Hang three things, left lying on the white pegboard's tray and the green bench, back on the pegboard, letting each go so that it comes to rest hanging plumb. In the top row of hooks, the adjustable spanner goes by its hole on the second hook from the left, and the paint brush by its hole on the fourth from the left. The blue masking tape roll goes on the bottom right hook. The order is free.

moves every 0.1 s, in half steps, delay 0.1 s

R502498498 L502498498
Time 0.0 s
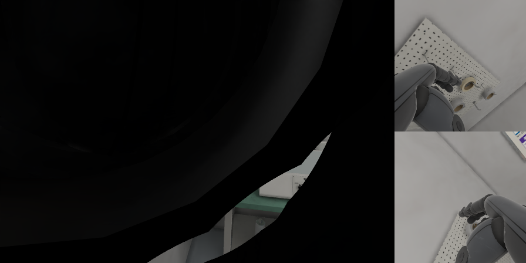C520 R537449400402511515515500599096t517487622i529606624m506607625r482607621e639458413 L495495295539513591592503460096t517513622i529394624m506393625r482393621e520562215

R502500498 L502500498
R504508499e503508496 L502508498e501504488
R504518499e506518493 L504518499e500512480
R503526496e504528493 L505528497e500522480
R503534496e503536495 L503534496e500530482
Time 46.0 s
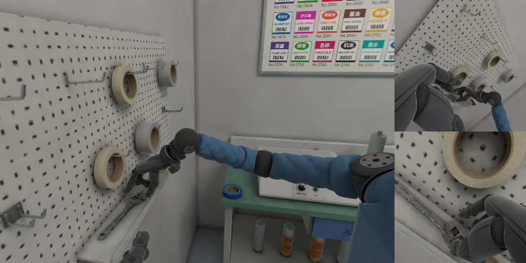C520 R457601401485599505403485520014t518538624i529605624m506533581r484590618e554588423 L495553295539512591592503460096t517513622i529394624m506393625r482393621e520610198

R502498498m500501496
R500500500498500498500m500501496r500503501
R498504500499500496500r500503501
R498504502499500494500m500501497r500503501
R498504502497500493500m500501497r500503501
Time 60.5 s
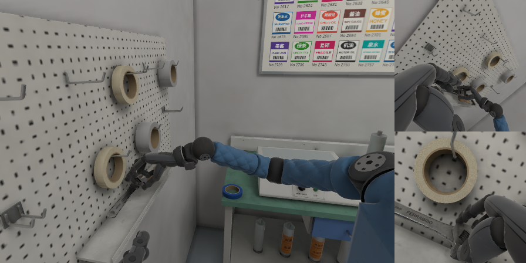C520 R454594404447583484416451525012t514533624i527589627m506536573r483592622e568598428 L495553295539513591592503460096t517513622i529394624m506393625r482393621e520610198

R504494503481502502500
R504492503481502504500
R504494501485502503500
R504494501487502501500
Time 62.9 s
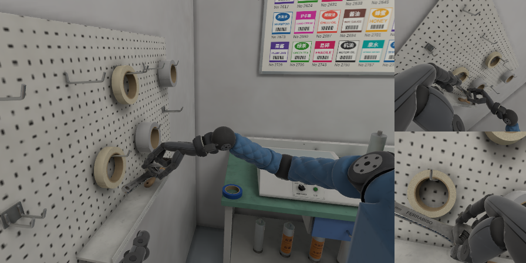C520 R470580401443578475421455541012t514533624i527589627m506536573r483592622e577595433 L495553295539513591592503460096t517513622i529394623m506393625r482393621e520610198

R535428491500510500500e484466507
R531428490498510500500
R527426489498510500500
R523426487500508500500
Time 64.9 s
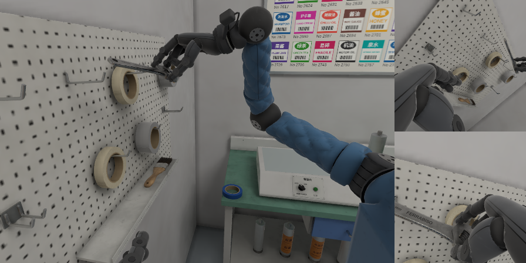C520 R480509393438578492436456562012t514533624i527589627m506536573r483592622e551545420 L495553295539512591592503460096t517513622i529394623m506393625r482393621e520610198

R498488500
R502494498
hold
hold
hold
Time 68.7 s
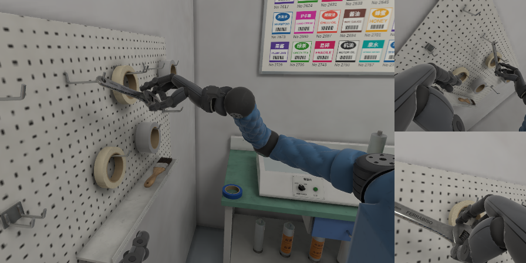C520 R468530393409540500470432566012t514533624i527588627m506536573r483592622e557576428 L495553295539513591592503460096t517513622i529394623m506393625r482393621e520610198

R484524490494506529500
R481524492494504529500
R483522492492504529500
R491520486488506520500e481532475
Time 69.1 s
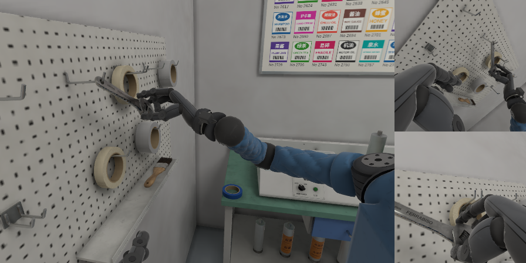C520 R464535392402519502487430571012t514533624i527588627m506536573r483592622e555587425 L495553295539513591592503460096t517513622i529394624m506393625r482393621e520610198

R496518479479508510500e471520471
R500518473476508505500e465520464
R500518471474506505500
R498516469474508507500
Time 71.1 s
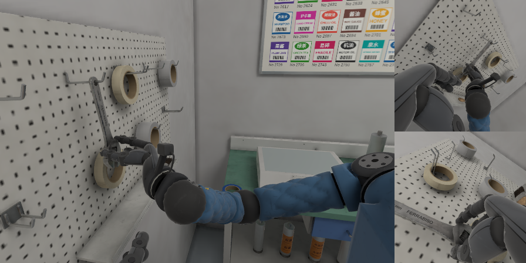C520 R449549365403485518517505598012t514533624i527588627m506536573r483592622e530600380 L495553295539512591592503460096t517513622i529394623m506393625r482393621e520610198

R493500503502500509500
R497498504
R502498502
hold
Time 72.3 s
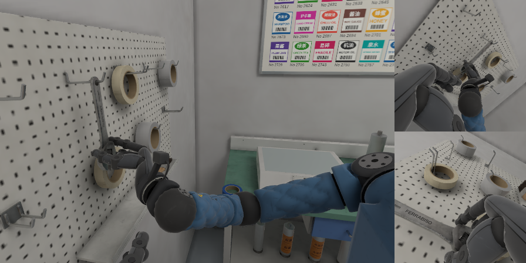C520 R447550365404480518517505598024t518523624i528592627m506536573r482604621e531600380 L495553295539512591592503460096t517513622i529394624m506393625r482393621e520610198

Rt499505500i501510498r500499500
Rt500503500i501509498r500499500
hold
hold
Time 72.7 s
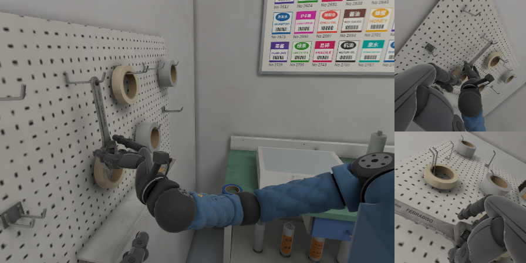C520 R447550365404480518517505598024t517529624i529603625m506536573r482603621e531600380 L495553295539512591592503460096t517513622i529394623m506393625r482393621e520610198

Ri500502499
hold
R504498503
R503498505500500502500
hold
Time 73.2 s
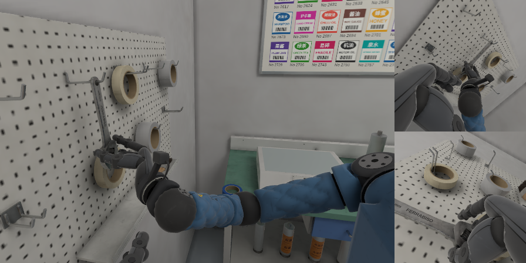C520 R447550365404480518517505598023t517529624i528600625m506536573r482603621e531600380 L495553295539512591592503460096t517513622i529394624m506393625r482393621e520610198

hold
hold
R515498495
R529498490
R546496487e505508507
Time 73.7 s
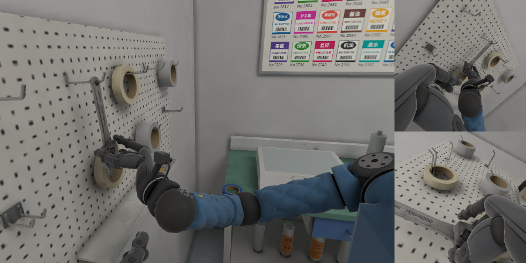C520 R449550364404479518517505598023t517529624i528600625m506536573r482603621e531601380 L495553295539512591592503460096t517513622i529394624m506393625r482393621e520610198

R558496488
R564498489
R564498489
R553498491
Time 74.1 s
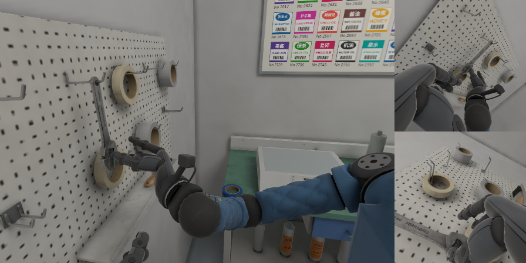C520 R462550362404479517517505598023t517529624i528600625m506536573r482603621e533605382 L495553295539512591592503460096t517513622i529394624m506393625r482393621e520610198

R538496494e509522488
R521496496e507518485
hold
hold
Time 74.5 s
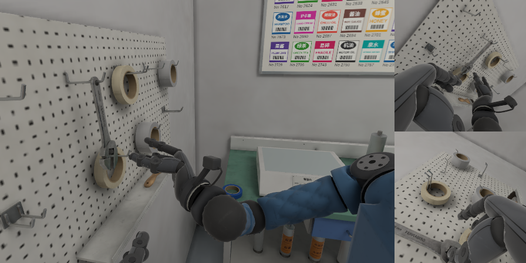C520 R468549360404480517517505598023t517529624i528600625m506536573r482603621e534607380 L495553295539512591592503460096t517513622i529394623m506393625r482393621e520610198

hold
R504498503
Rt500509499i501506498m500501506r500495500
Rt503526492m500502508r501487502
Rt504527490m500502508r501487502
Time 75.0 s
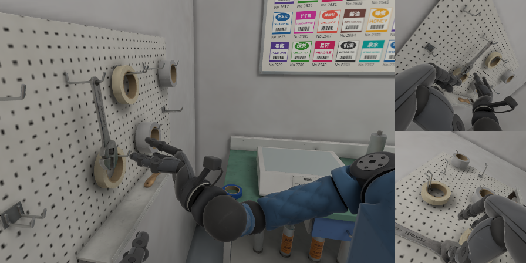C520 R468549360404479518517505598016t518537623i529603624m506536578r483598622e535608380 L495553295539512591592503460096t517513622i529394623m506393625r482393621e520610198

Rt505526488m500503508r501487501
Rt504516491m500504508r501487500
Rm500504508r501487500
Rm500504508r501488499
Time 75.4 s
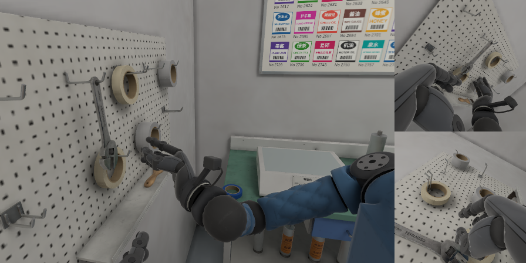C520 R468550360404479518517505598000t523562611i529605624m506540586r484581623e535608380 L495553295539512591592503460096t517513622i529394623m506393625r482393621e520610198

Rm500505508r501488498
Rm500505507r501488498
Rm500506508r501488497
Rm500506507r501488496
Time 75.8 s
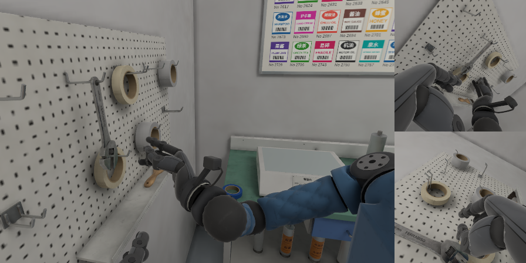C520 R468550360404479518517505598000t524565610i529605624m506546595r486566621e535608380 L495553295539512591592503460096t517513622i529394624m506393625r482393621e520610198

Rm500507507r501489496
Rm500507507r501489495
Rm500494500r501493499
Rm500503504r501490494
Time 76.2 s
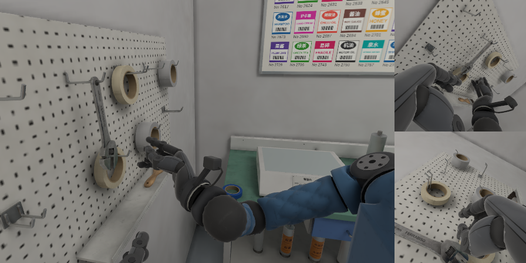C520 R468550360404479518517505598000t523565610i529605624m506552603r487553615e535608380 L495553295539512591592503460096t517513622i529394624m506393625r482393621e520610198

Rm500508506r501490494
Rm500508506r501490494
Rm500509506r501491493
Rm500509505r501491493
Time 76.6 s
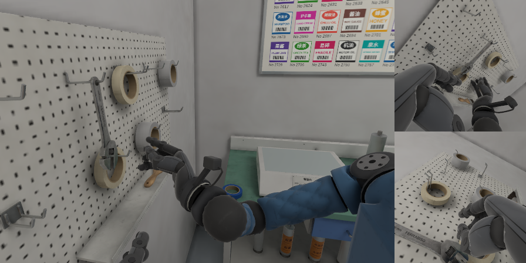C520 R468550360404479518517505598000t523565610i529605624m506558609r488542609e535608380 L495553295539512591592503460096t517513622i529394623m506393625r482393621e520610198

Rm500509505r501492492
Rm500510504r501492492
Rm500510504r500493492
Rm500510504r500493491
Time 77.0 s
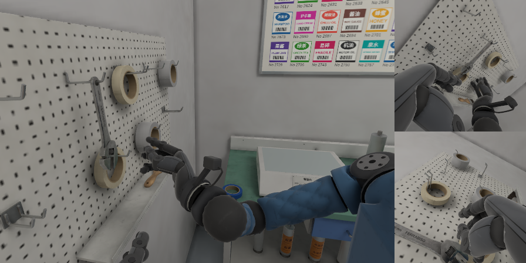C520 R468550360404479518517505598006t523565610i529605624m506570615r488531598e535608380 L495553295539512591592503460096t517513622i529394623m506393625r482393621e520610198

Rm500511503r500495492
Rm500511502r500497493
Rm500511502r500498495
Rm500496502r500499495
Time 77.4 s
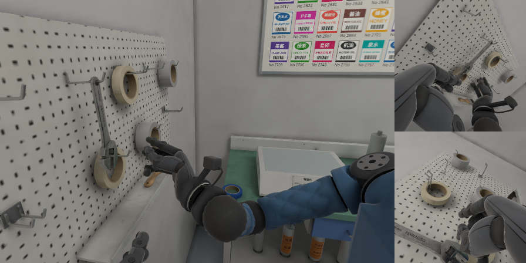C520 R468550360404479518517505598013t523565610i529605624m506584618r489526589e535608380 L495553295539512591592503460096t517513622i529394623m506393625r482393621e520610198

Rm500505502r500500496
Rm500509501r500500496
Rm500512501r500501497
Rm500509501r500501496
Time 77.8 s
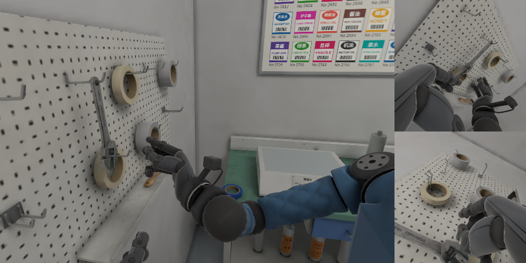C520 R468550360404479518517505598017t523565610i529605624m506591621r489526584e535608380 L495553295539512591592503460096t517513622i529394623m506393625r482393621e520610198

Rm500505501
Rm500504501r500501496
Rm500504501r500501496
Rm500504501
Rm500503501r500501496
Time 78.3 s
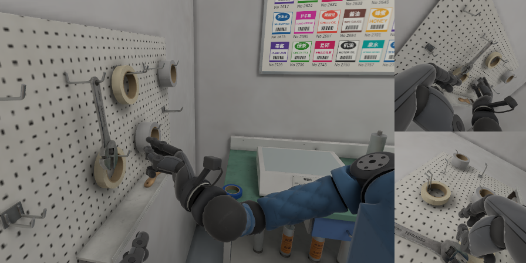C520 R468550360404479518517505598021t523565610i529605624m506600623r488528577e535608380 L495553295539512591592503460096t517513622i529394623m506393625r482393621e520610198

Rm500503501
Rm500503501r500501497
Rm500503501r500501497
R504498503m500503501r500502497
R506504511505496495500m500503501r500502497
R510510522510492490500r500502497
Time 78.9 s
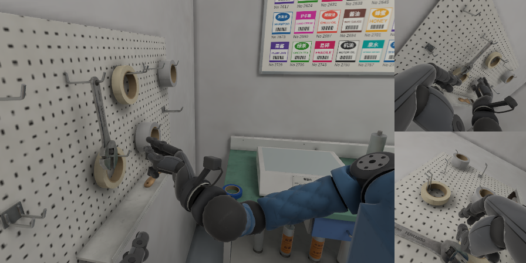C520 R468550361403481516516503599023t523565610i529605624m506605624r488530572e535608382 L495553295539512591592503460096t517513622i529394624m506393625r482393621e520610198

R514516538515490485500r500502497
R517520546521488480500r500502497e539524557
R516524550523486478500r500502497e549530557
R516524550523486476500
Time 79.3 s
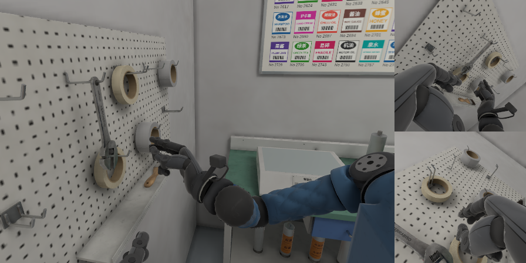C520 R471556370400493505506487599024t523565610i529605624m506606625r488533568e544613394 L495553295539512591592503460096t517513622i529394623m506393625r482393621e520610198

R518524551523486476500
R518524551523486476500
R518524551523486476500e565486581
R516524550523484476500e569476580
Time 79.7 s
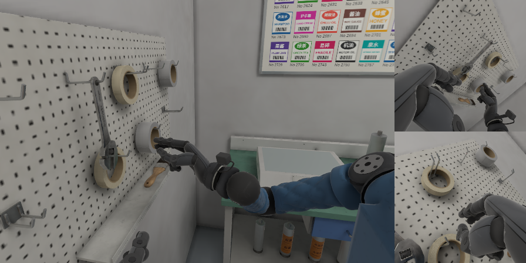C520 R474562381401512494491469595024t523565610i529605624m506606625r488533567e557613411 L495553295539512591592503460096t517513622i529394623m506393625r482393621e520610198

R516524550523484476500e572472576
R516524550523486476500e573466571
R514524550523486478500e574458565
R514524548523486476500e575450559
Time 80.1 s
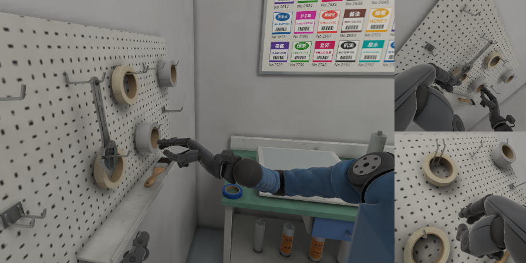C520 R477569392406531487474456586024t523565610i529605624m506606625r488533567e574605427 L495553295539512591592503460096t517513622i529394623m506393625r482393621e520610198

R516524548523486476500
R516524548523486476500
R514524548523486476500
R512524548523484476500
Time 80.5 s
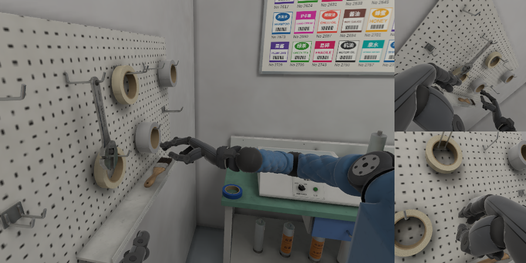C520 R480576403415550484456448573024t523565610i529605624m506606625r488533567e590592437 L495553295539513591592503460096t517513622i529394624m506393625r482393621e520610198

R512524548525484477500
R514524548525486477500
R515524546523486476500
R513524546523486476500
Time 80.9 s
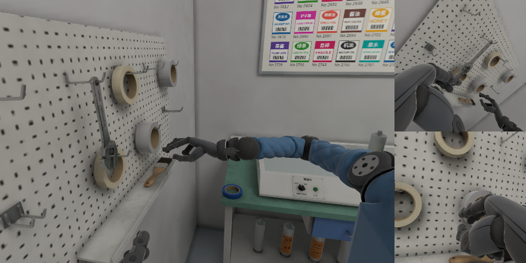C520 R483582414428568486438445556024t523565610i529605624m506606625r488533567e602579441 L495553295539513591592503460096t517513622i529394623m506393625r482393621e520610198

R513524546523486476500
R513524546523486476500
R513524546523486476500
R513524546525484477500
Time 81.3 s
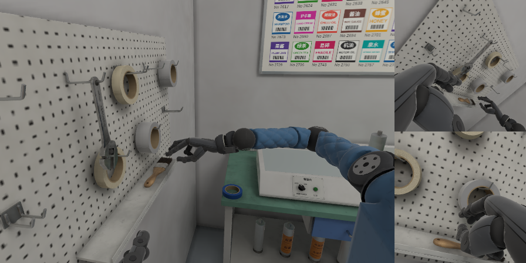C520 R485589425443581492423449539024t523565610i529605624m506606625r488533567e606573442 L495553295539513591592503460096t517513622i529394623m506393625r482393621e520610198

R513526546525484477500
R509528545523486476500
R494534546523486476500
R476538546523486480500
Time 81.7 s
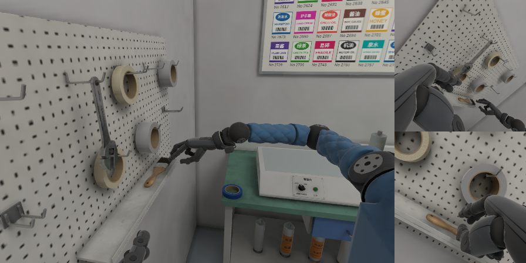C520 R487596436458591502411459520024t523565610i529605624m506606625r488533567e605573442 L495553295539513591592503460096t517513622i529394623m506393625r482393621e520610198

R447542536515492487500
R428538524
R432530512
R452520506502500500500
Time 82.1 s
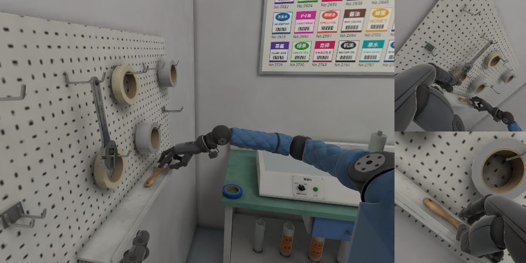C520 R473606442464593506408464515024t523565610i529605624m506606625r488533567e589584439 L495553295539513591592503460096t517513622i529394623m506393625r482393621e520610198

R477508501
hold
hold
hold
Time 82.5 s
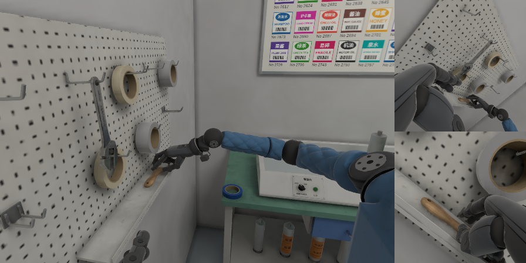C520 R470607442464593507408463514024t523565610i529605624m506606625r488533567e586585438 L495553295539513591592503460096t517513622i529394624m506393625r482393621e520610198

hold
hold
R500496498
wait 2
R503496496
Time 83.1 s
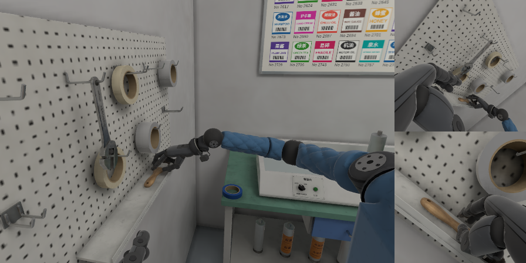C520 R469607443464593507408463514024t523565610i529605624m506606625r488533567e586585438 L495553295539513591592503460096t517513622i529394624m506393625r482393621e520610198

hold
hold
R494500499501500496500
R488504499502500490500
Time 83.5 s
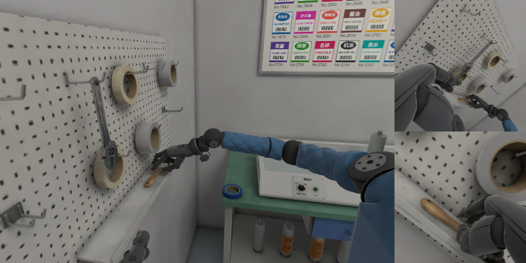C520 R469607442465593507408464514024t523565610i529605624m506606625r488533567e584586438 L495553295539513591592503460096t517513622i529394624m506393625r482393621e520610198

R484504499502500488500
R486502497502500490500
R493504496500500492500
R498508500500500492500
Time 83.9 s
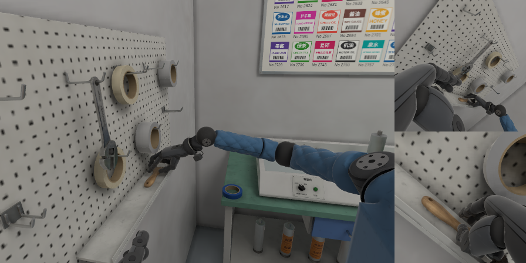C520 R466609442473596508405472514024t523565610i529605624m506606625r488533567e578586436 L495553295539513591592503460096t517513622i529394624m506393625r482393621e520610198

R494508501
R487506501500500500500
R489504502499500504500
R492504500501500504500
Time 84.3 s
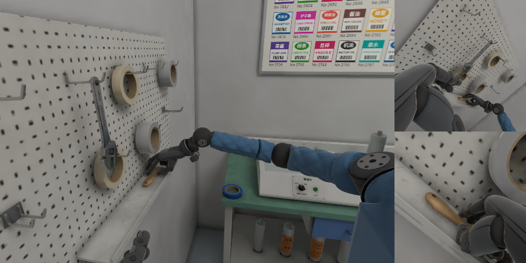C520 R463611443474596507405473514024t523565610i529605624m506606625r488533567e575587435 L495553295539513591592503460096t517513622i529394624m506393625r482393621e520610198

R494504501501500504500
R496502499501500504500e496500499
R498500500501500504500e500500500
R498500500t499500500i500502499e498500500
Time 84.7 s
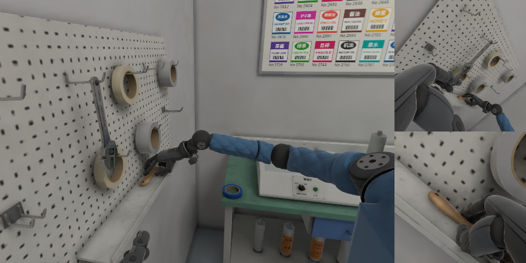C520 R462612443471595508406470514024t523565610i529605624m506606625r488533567e575587435 L495553295539513591592503460096t517513622i529394624m506393625r482393621e520610198

hold
Rt499501499m500501500
Rt499502498i500504498m500502499
Rt500502497i501505498m500503499
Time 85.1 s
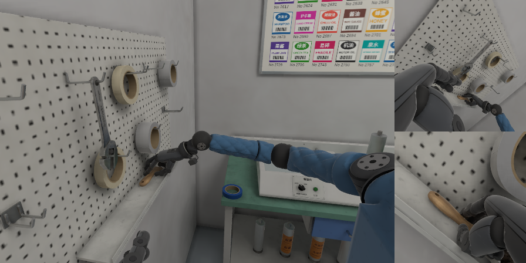C520 R462612443470595508406469513023t522565609i529605624m506605625r488533567e575587435 L495553295539513591592503460096t517513622i529394623m506393625r482393621e520610198

Rt501503497m500495500
Rt502502497i500501500m500488501
R500498498500500500500t502501499i499489503
Rt502500500
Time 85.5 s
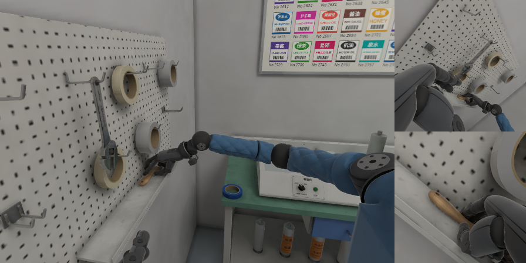C520 R461612444470595508406469513020t524566607i529605624m506601625r488533567e575587435 L495553295539513591592503460096t517513622i529394623m506393625r482393621e520610198

Rt501500502i499488503
Rt500500502i499488502
Rt499501502i499488502
Rt498503500i499488502
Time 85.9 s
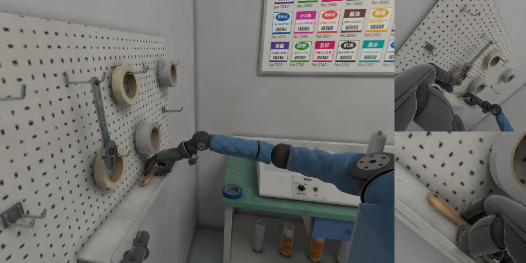C520 R461612443469595508406468513018t524563611i528597626m506598625r488533567e575587435 L495553295539512591592503460096t517513622i529394624m506393625r482393621e520610198

Rt498505498i499488502
Rt498507495
R504504499500500498500
hold
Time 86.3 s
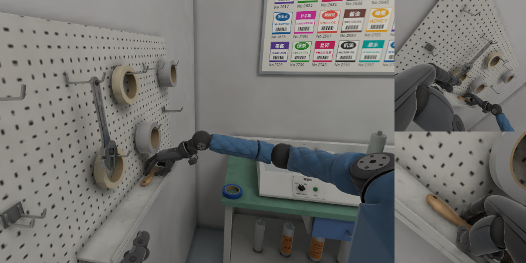C520 R461612443469595508406468514017t521564611i528597626m506598625r488533567e575587435 L495553295539513591592503460096t517513622i529394624m506393625r482393621e520610198

hold
R504498499502500500500
R506496499501500504500
R509490498502500509500
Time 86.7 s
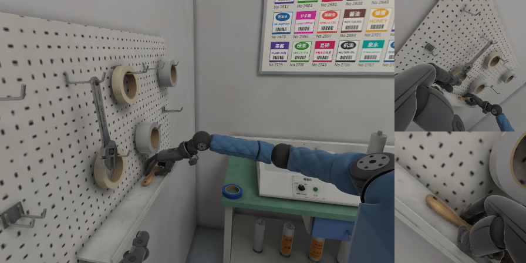C520 R462612443468594509407467513017t520564611i528596626m506598625r488533567e577587435 L495553295539513591592503460096t517513622i529394624m506393625r482393621e520610198

R511486496502500511500
R513482497504500511500
R513482495504500511500
R509488496
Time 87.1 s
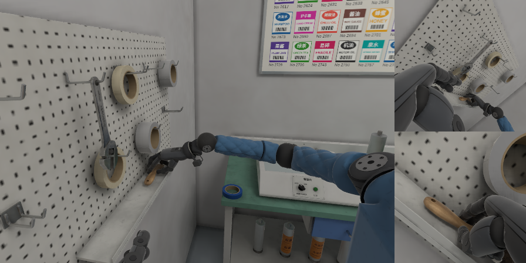C520 R463609443460591511410459513017t520563612i528595626m506598625r488533567e582587437 L495553295539513591592503460096t517513622i529394624m506393625r482393621e520610198

R505494497500500502500
hold
hold
R513488497501500504500
R522482494502500509500
